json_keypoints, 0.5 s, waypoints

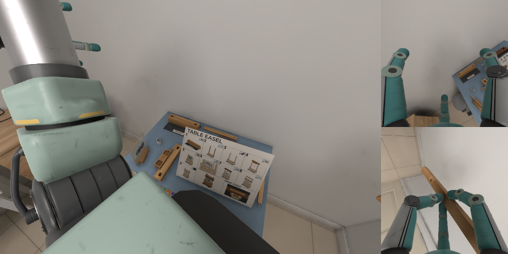R 586 -325 432, 63 -9 -77, 74 -24 63, 14, tips 0 -12 143, 16 5 145, -15 4 145. L 215 593 665, 95 9 -30, 8 -100 -4, 142, tips 0 82 147, 71 -41 147, -71 -41 147. Base. Head 42 46. Camera 84 54 786, 51 46 -73, 66 -75 0
{"right": {"points": [509.3, -314.6, 523.8, 573.1, -320.8, 420.9, 597.9, -328.9, 442.3], "thumb": [0.0, -11.7, 142.6], "index": [16.2, 5.3, 144.9], "middle": [-15.1, 4.4, 144.8]}, "left": {"points": [100.7, 582.7, 700.9, 220.9, 512.2, 661.6, 208.3, 673.7, 667.5], "thumb": [0.0, 82.0, 146.6], "index": [71.1, -41.0, 146.5], "middle": [-71.1, -41.0, 146.5]}, "base": [0.0, 0.0, 0.000], "head": [0.725, 0.809]}

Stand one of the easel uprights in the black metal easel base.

{"right": {"points": [509.6, -315.6, 523.5, 578.4, -323.4, 425.0, 593.1, -328.2, 437.7], "thumb": [0.0, -12.2, 142.9], "index": [6.8, 3.9, 141.2], "middle": [-5.5, 3.2, 141.0]}, "left": {"points": [101.1, 581.7, 701.2, 221.4, 511.1, 662.0, 208.7, 672.6, 667.9]}, "base": [-1.0, 4.0, 0.022]}
